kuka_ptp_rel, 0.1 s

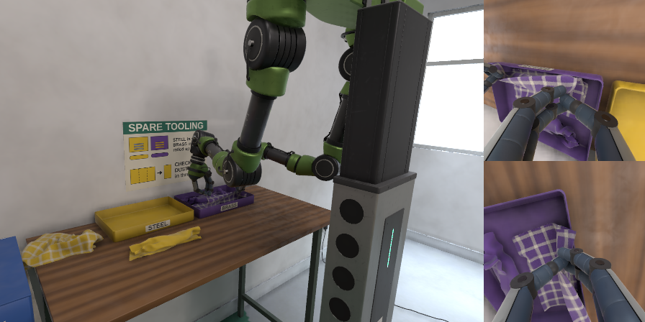R joints -17 5 98 -15 -65 -154, 553 -99 925, 2 4 -100, -99 11 -1, 0, tips 0 -3 144, 12 -1 146, -12 5 147. L joints -14 17 88 -19 -107 -83, 555 88 945, 0 -37 -93, 3 93 -37, 0, tips 0 2 144, 12 -6 148, -12 1 146. Torso joints 736. Base. Camera -430 777 1344, 73 -66 -21, -66 -75 4

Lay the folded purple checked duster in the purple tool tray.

R: PTP_REL {A1 -0.26, A2 -0.02, A3 -0.69, A4 -1.16, A5 1.61, A6 0.66}
L: PTP_REL {A1 -0.22, A2 1.02, A3 -2.25, A4 -0.59, A5 0.93, A6 0.36}
